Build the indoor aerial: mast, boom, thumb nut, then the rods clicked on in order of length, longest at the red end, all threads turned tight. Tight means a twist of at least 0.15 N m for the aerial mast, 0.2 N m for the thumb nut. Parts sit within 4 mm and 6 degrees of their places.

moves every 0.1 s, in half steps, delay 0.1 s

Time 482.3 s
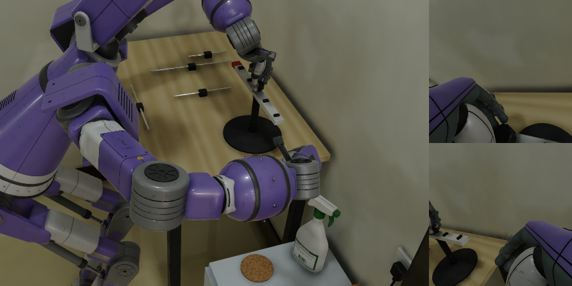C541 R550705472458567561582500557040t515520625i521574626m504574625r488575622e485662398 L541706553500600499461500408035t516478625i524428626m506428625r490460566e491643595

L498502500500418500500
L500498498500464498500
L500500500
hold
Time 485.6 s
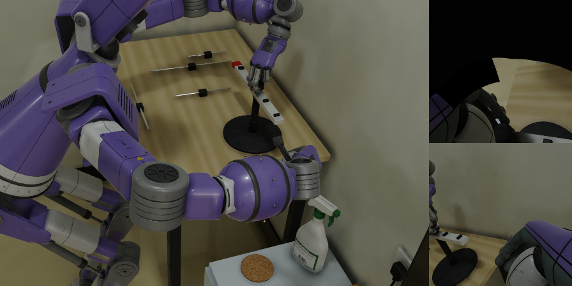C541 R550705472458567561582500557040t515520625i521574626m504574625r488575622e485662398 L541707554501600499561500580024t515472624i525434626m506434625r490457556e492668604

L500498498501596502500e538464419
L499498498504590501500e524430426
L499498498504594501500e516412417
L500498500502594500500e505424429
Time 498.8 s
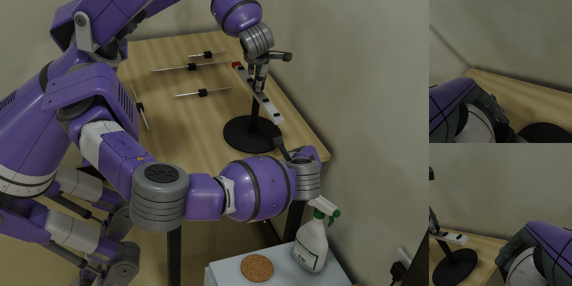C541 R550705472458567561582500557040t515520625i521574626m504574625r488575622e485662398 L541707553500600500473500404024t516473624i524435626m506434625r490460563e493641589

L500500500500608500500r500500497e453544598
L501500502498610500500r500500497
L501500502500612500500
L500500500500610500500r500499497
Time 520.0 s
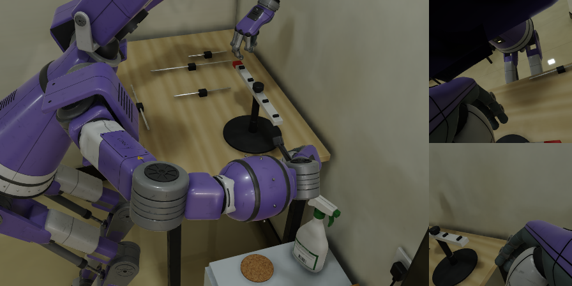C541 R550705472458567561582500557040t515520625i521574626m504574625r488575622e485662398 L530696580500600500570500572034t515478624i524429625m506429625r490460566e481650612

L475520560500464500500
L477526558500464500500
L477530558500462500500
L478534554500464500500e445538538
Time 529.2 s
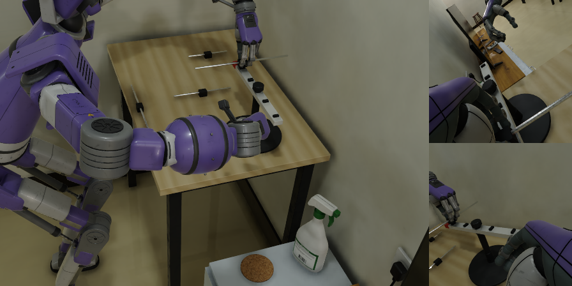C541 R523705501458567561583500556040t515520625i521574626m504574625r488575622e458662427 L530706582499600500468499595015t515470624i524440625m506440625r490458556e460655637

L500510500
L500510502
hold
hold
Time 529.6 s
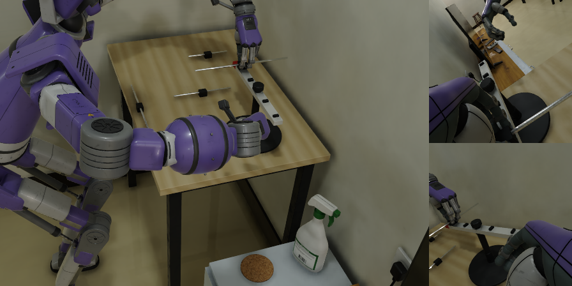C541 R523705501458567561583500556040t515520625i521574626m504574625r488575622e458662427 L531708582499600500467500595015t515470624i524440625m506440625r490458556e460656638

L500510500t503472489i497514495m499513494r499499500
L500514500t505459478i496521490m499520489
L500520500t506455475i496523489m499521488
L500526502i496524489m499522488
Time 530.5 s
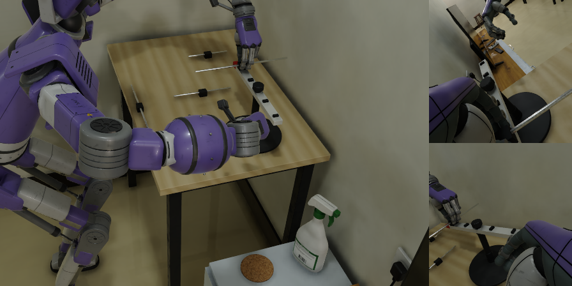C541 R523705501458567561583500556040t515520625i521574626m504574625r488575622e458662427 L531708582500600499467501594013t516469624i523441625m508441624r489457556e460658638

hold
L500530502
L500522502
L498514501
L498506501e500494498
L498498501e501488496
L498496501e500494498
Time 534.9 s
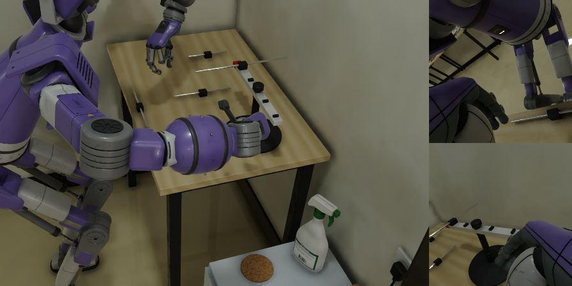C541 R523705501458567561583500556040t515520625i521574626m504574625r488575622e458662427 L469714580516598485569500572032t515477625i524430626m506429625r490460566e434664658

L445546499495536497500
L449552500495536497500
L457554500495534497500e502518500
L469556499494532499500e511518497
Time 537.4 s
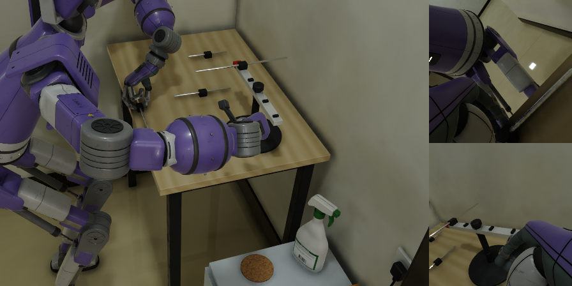C541 R523705501458567561583500556040t515520625i521574626m504574625r488575622e458662427 L452748579510595471594500533019t515470625i524438626m506436625r490460566e437678657

Lt500500499i499501499m500505500
Lt501492498i499505498m500502499
Lt502482495i498509497m500505497r500500498
Lt503474491i498513496m499508495r500500497
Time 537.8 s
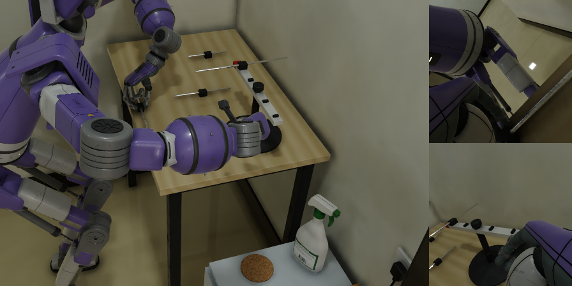C541 R523705501458567561583500556040t515520625i521574626m504574625r488575622e458662427 L452748579510595471594500533017t515471625i524440626m506438626r490460566e437678657

L500496500t503474490i498514495m499511495
L500476500i498515495r500500497e497482503
L500450500500496500500r500500497
L504426499500484500500
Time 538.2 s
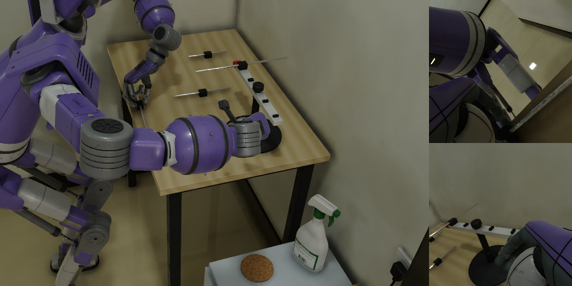C541 R523705501458567561583500556040t515520625i521574626m504574625r488575622e458662427 L452743579510595471594500534014t514468624i525440626m506438625r490459562e436675658

L511410498500470500500r500500497
L519408497500462500500
L531410493500460500500
L544416490500460500500t504475491r500499498e491466504
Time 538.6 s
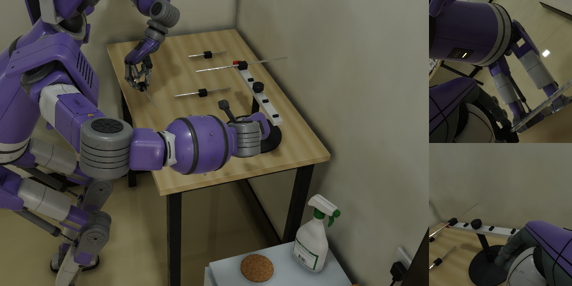C541 R523705501458567561583500556040t515520625i521574626m504574625r488575622e458662427 L456723579517595475583500556014t514468624i525440626m506438625r490459559e429670661

L556422489500460500500
L564432489498462500500
L573438487498460500500r500499499
L579448487500460500500
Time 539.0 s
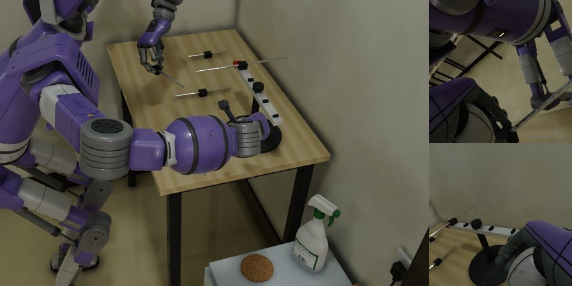C541 R523705501458567561583500556040t515520625i521574626m504574625r488575622e458662427 L470708577524595481562500578014t514468624i525440626m506438625r490458557e431664659

L584454486500462500500e533468481
L588460486500462500500
L588468486500462498500
L588474485499462498500
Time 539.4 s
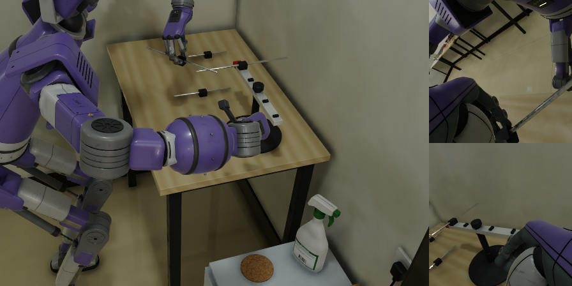C541 R523705501458567561583500556040t515520625i521574626m504574625r488575622e458662427 L489699574528595489537500593014t514468624i525440626m506438625r490458557e439658655

L593478484499460498500e538472470
L595484484500460498500
L592490485500462498500
L594496486500462498500
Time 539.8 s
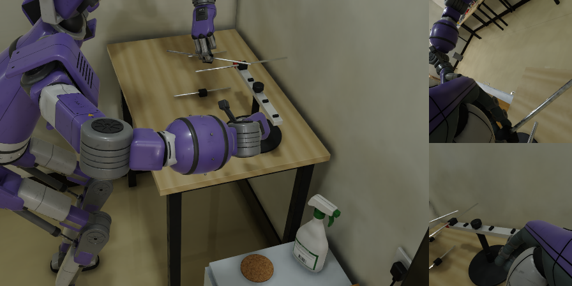C541 R523705501458567561583500556040t515520625i521574626m504574625r488575622e458662427 L509695570530595497509500600014t514468624i525440626m506438625r490458557e448653647

L594504486500462498500e543480457
L595512484500460498500e544482453
L588520485500462498500e542488453
L573534489500466498500e535492459
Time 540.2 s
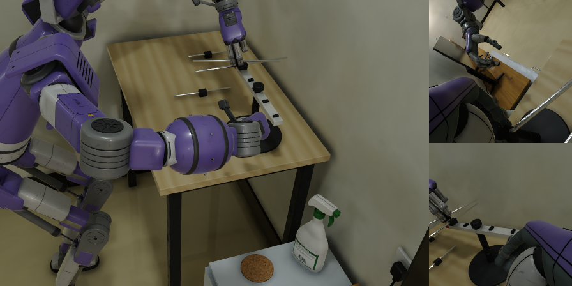C541 R523705501458567561583500556040t515520625i521574626m504574625r488575622e458662427 L529697567529595506480500598014t514468624i525440626m506438625r490458557e458649637

L551538492500474498500t505475491i496515494r500499499
L526526496500484498500
L506512499
hold
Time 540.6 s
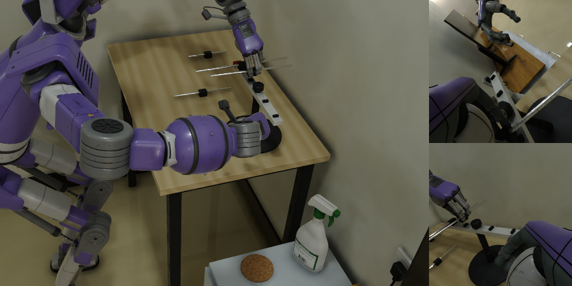C541 R523705501458567561583500556040t515520625i521574626m504574625r488575622e458662427 L536703566529595510467500594014t515469624i524440626m506439625r490457556e461649633

hold
hold
hold
L500504498500496500500
L500510498498492501500
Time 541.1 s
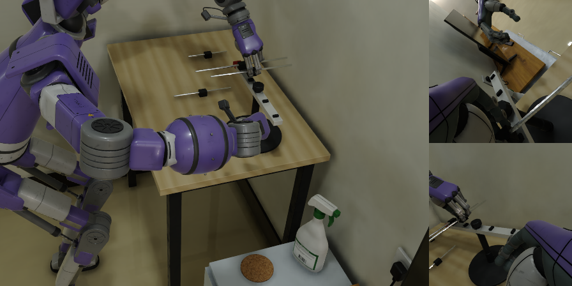C541 R523705501458567561583500556040t515520625i521574626m504574625r488575622e458662427 L536703566529595510467500594014t515469624i524440626m506439625r490457556e461649633

L500512498500492502500
L500512498
L500508498500498500500
L500508500
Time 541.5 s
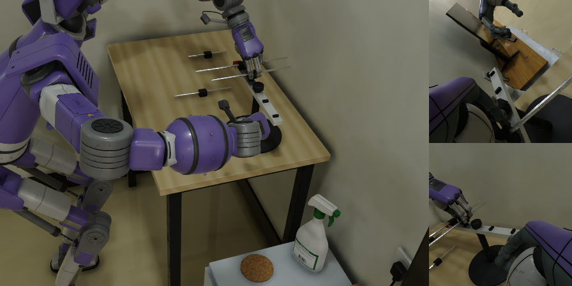C541 R523705501458567561583500556040t515520625i521574626m504574625r488575622e458662427 L536705566528595511462500593014t515469624i524440626m506439625r490457556e462649633

L500508500
L500510500
L500512500
L500512500
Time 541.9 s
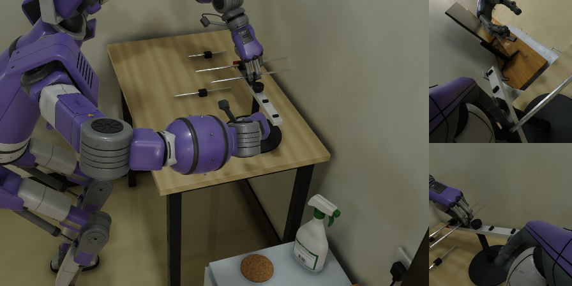C541 R523705501458567561583500556040t515520625i521574626m504574625r488575622e458662427 L536707566528595511462500593014t515469624i524440626m506439625r490457556e462649633

hold
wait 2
L500510500t506463482i496520491m500516492r500500501
L502514500t508454474i495526488m499521489
L501520502t508453473
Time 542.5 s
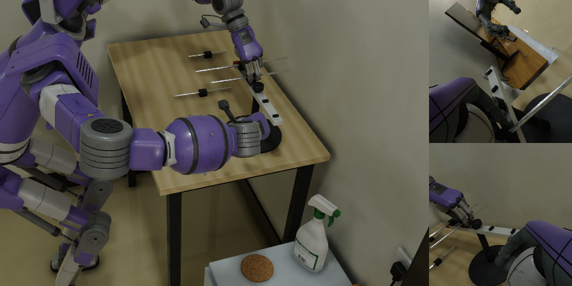C541 R523705501458567561583500556040t515520625i521574626m504574625r488575622e458662427 L536708566528595511462500593014t514469624i523440626m506439625r490457556e462650633

L501526502t509453473i497526487
L500532502r500500499e505506497
L500534502
L501534502
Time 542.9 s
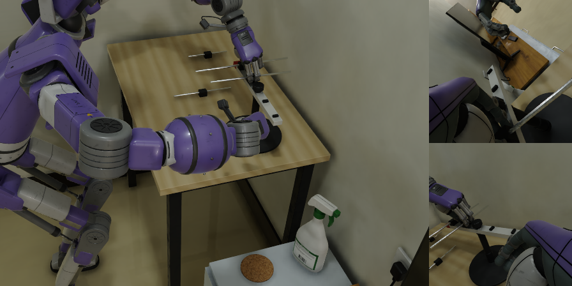C541 R523705501458567561583500556040t515520625i521574626m504574625r488575622e458662427 L536708566529595511462501592013t513468624i524441625m508439624r490457556e462650633

hold
hold
L500524502
L500514502
L500506502
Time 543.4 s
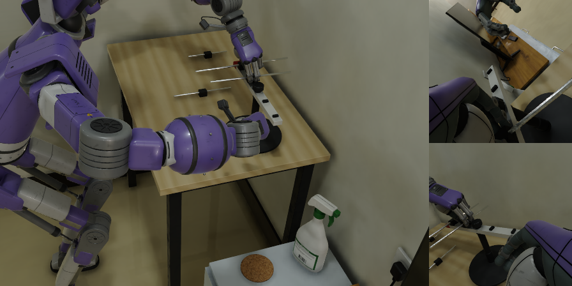C541 R523705501458567561583500556040t515520625i521574626m504574625r488575622e458662427 L536708566528595511462501592013t513469624i523442625m508440624r490457556e462650633

L500498502
L500496500
L500496500
Lt508453472i495525488m497521488
hold
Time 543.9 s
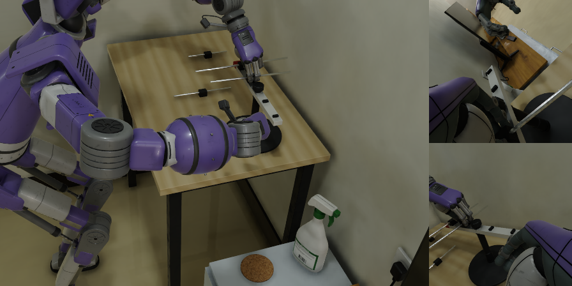C541 R523705501458567561583500556040t515520625i521574626m504574625r488575622e458662427 L536708566527595511462500593013t514469625i524441625m508440624r490457556e462650633

hold
Lt503474490i497513495m500511495
Lt501500500i499500500m501501500
Lt501501500i499499500m501499500
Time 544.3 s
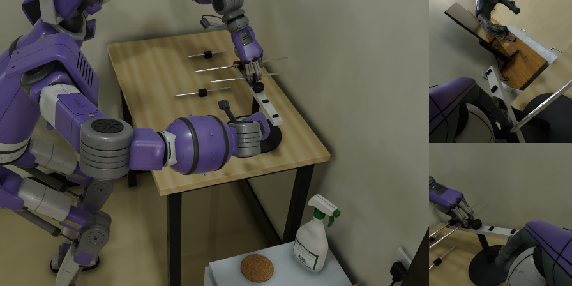C541 R523705501458567561583500556040t515520625i521574626m504574625r488575622e458662427 L536708566528595511462500593015t514470625i524441626m505439625r490457556e462650633

Lt500501500i500498500m501499500
Lt500501499m501498499
Lt500502499i500498499m501498499
L500500500t500507500i500492500m501491500r500502504
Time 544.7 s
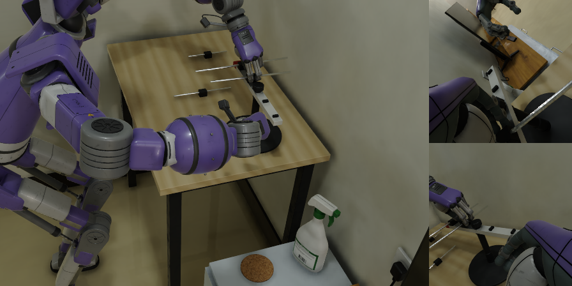C541 R523705501458567561583500556040t515520625i521574626m504574625r488575622e458662427 L536707566528595511462500593020t514472624i524438626m507436625r490457556e462650633

Lt501506500i500491500m500491501r500503506
L500500500m500495501r500503507
Lt501501500m499496501r500501506
Li499500500m499496501r500500504
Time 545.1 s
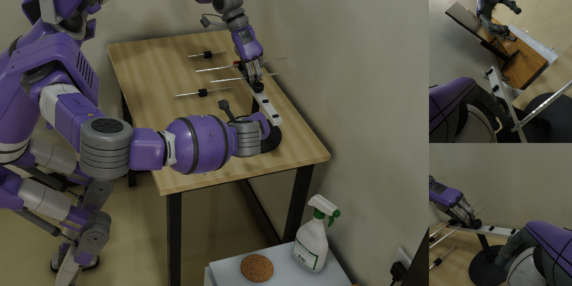C541 R523705501458567561583500556040t515520625i521574626m504574625r488575622e458662427 L536707566528595511462500593033t515478624i524430626m507431625r490460562e462650633

Lt500499500r500500503
L500486500
L500458500m500496501r500500501
L486440515499500498500m501500500e476474515
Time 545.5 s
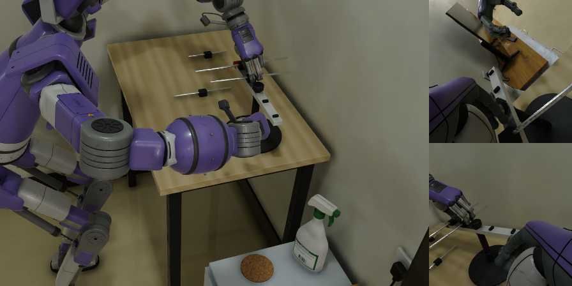C541 R523705501458567561583500556040t515520625i521574626m504574625r488575622e458662427 L536703566528595511462500593034t515477624i523430626m506427626r490460566e461648633

L461444542495500495500m501502500e451490550
L439466565494502490500e432518576
L428490577493502486500e414548592
L425512578493502488500m500501500
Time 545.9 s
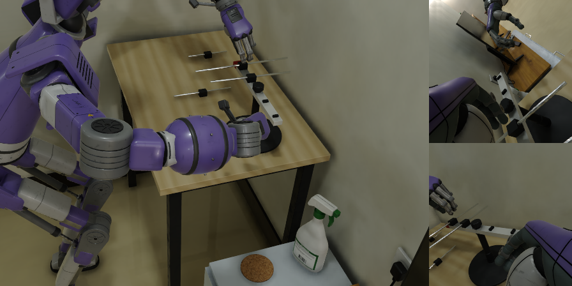C541 R523705501458567562583500556040t515520625i521574626m504574625r488575622e458662427 L527695576533594508463506593033t515477624i523430626m507429626r490460566e452648642

L427530579494502492500
L435544571496502501500
L438560567495502511500
L449570557497504520500
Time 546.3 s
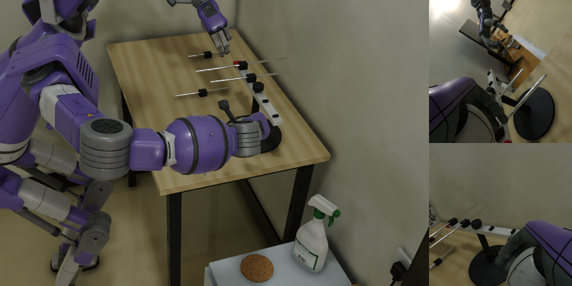C541 R523705501458567562583500556040t515520625i521574626m504574625r488575622e458662427 L510704594535594502465511593032t515477624i523430626m507429626r490460566e428662660

L459580548499504529500
L473588537500504535500e504516501
L483592527499504537500e526508494
L490586516498504533500
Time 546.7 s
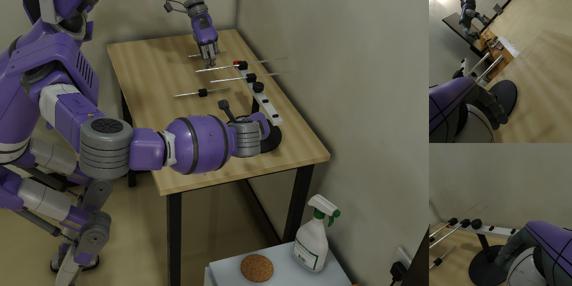C541 R523705501458567562583500556040t515520625i521574626m504574625r488575622e458662427 L503723602512599501466504594032t515477624i523430626m507429626r490460566e428667661

L496574509498502524500
L499552504501500515500
L500524500
hold
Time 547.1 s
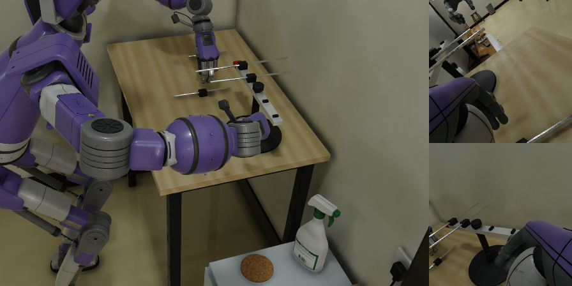C541 R523705501458567561583500556040t515520625i521574626m504574625r488575622e458662427 L501734603500600500467500594032t515477624i523430626m507429626r490460566e433670659

L500498500500500500500
hold
hold
L500518500
L500538500
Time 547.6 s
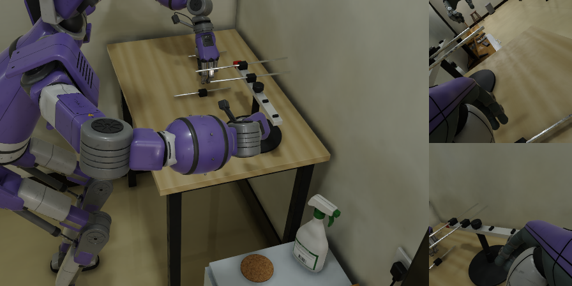C541 R523705501458567561583500556040t515520625i521574626m504574625r488575622e458662427 L501736603500600500467500594032t515477624i523430626m507429626r490460566e433670659

L500548500
L500548500
L500542500
L500532500500502500500e509506496
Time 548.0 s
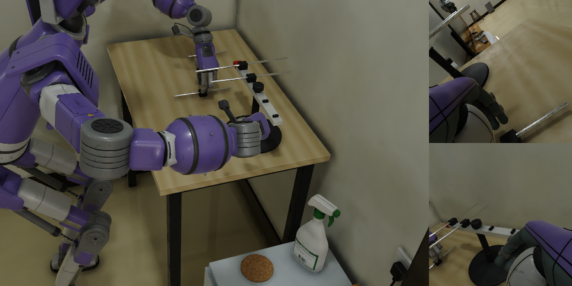C541 R523705501458567561583500556040t515520625i521574626m504574625r488575622e458662427 L501745603499600500467500594032t515477624i523430626m507429626r490460566e434673659

L500518500
hold
hold
hold
Lt500496500i500506500m500506500
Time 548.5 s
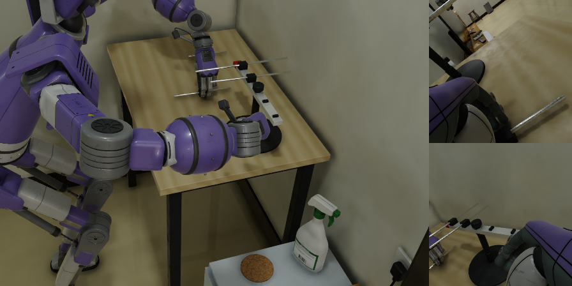C541 R523705501458567561583500556040t515520625i521574626m504574625r488575622e458662427 L501748603500600500467500595032t515477624i523430626m507429626r490460566e435674658

hold
Lt500496500i500506499m500506499
Lt500496500i500506499m500506499
Lt500496500i500505500m500506500
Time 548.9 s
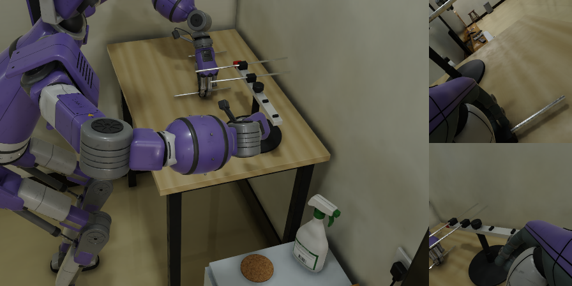C541 R523705501458567561583500556040t515520625i521574626m504574625r488575622e458662427 L501748603500600500467500595020t515472624i523437625m507437625r490460566e435674658

Lt500496500
Lt500497499i500500499m500501499
Lt501487496i499504498m499504497r500500498
Lt502479493i499508497m499508496r500500497
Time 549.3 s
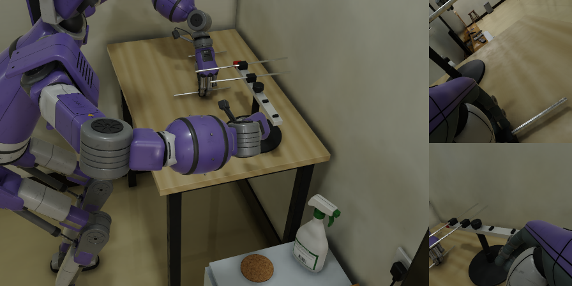C541 R523705501458567561583500556040t515520625i521574626m504574625r488575622e458662427 L501748603500600500467500595017t515470624i523439625m507439625r490460566e435674658

Lt502477492i498510497m499511495
L500486500i498512496r500500497
L500462500m499512495r500500497
L503434497
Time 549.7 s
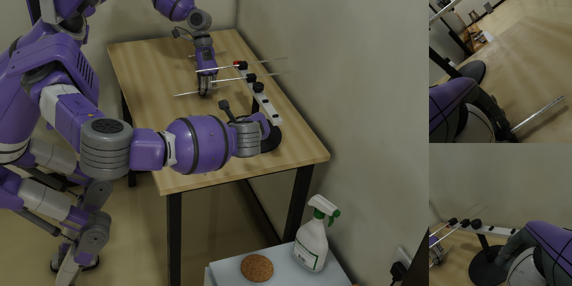C541 R523705501458567561583500556040t515520625i521574626m504574625r488575622e458662427 L501744603500600500467500594015t515469624i523439625m506439625r490460562e434673659

L506410491r500500497
L513398482e502460499
L519396474500500500500m500510495r500499497e516456492
L528402460e531460481
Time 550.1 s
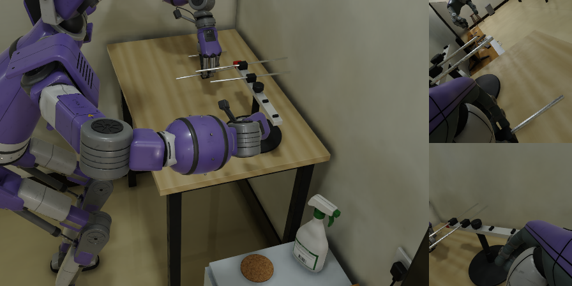C541 R523705501458567561583500556040t515520625i521574626m504574625r488575622e458662427 L504723600500600500467500595015t515469624i523439625m506440625r490460559e435666658

L538410447e546462472
L544422437t501478492r500499499e557462462
L550434430e563464454
L554442423e568462442
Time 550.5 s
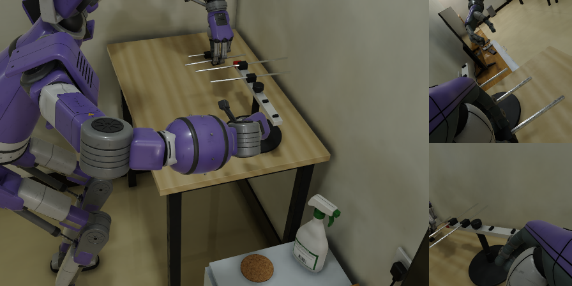C541 R523705501458567561583500556040t515520625i521574626m504574625r488575622e458662427 L513706586500600500467500595015t515469624i523439625m506440625r490458557e447657650

L557454417r500499499e567468436
L562462414e567476430
L563472410e567482422
L563482410e564490415
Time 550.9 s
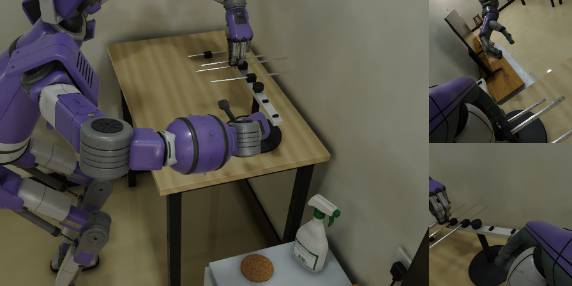C541 R523705501458567561583500556040t515520625i521574626m504574625r488575622e458662427 L525698570499600500467500595015t515469624i523439625m506440625r490457556e458652639

L563490410e562498408
L563502412e554506406
L563512410e552512395
L553524425
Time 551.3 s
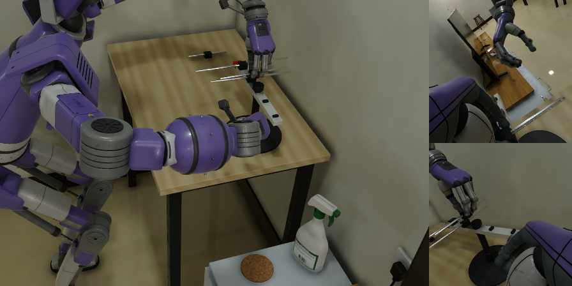C541 R523705501458567561583500556040t515520625i521574626m504574625r488575622e458662427 L540697548499600500468500595015t515469624i523439625m506440625r490457556e474652612

L538536445
L524534471
L511520490
hold
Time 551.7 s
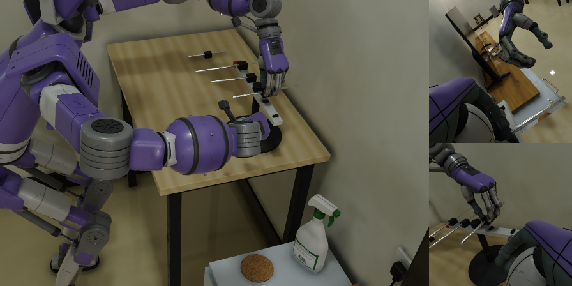C541 R523705501458567561583500556040t515520625i521574626m504574625r488575622e458662427 L545703540499600500467500595015t515469624i523439625m506440625r490457556e478657602

hold
hold
hold
L500506498500504500500
L500514498500504502500t500479492
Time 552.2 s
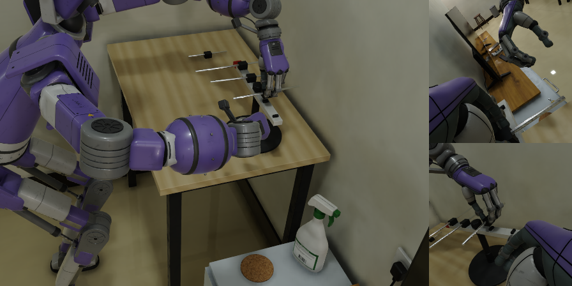C541 R523705501458567561583500556040t515520625i521574626m504574625r488575622e458662427 L545703540500600500468500595015t515469624i523439625m506440625r490457556e478658602

L500514498
L500510500
L498508500500502500500
L500510500
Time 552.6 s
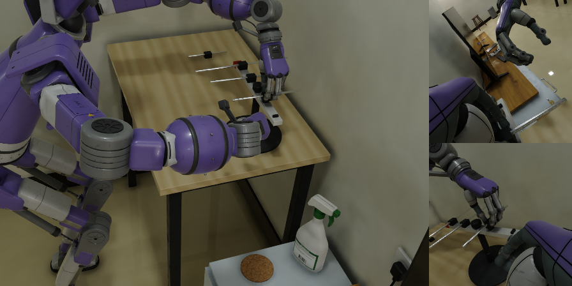C541 R523705501458567561583500556040t515520625i521574626m504574625r488575622e458662427 L545706540499600500469500595015t514469624i523440625m506439625r490457556e479659602

L500512500
L500512500
hold
L502504500
